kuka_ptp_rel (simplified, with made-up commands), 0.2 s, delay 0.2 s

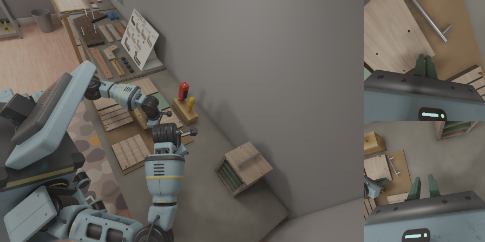R joints 145 59 -84 108 87 -97 57, 545 -323 243, 40 -6 -91, -16 -99 0, 20. L joints 124 -1 -92 60 89 -76 7, 615 -75 39, 13 -18 -98, -81 -59 0, 6. Torso joints 298. Base. Camera 243 -559 944, 46 40 -79, 75 -65 11

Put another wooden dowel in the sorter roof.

R: PTP_REL {A1 0.07, A2 0.08, A3 0.05, A4 0.28, A5 0.04, A6 -0.08, A7 0.18}
L: PTP_REL {A1 0.67, A2 0.18, A3 0.12, A4 0.47, A5 0.39, A6 -0.45, A7 0.32}
L: GRIP(20.3)
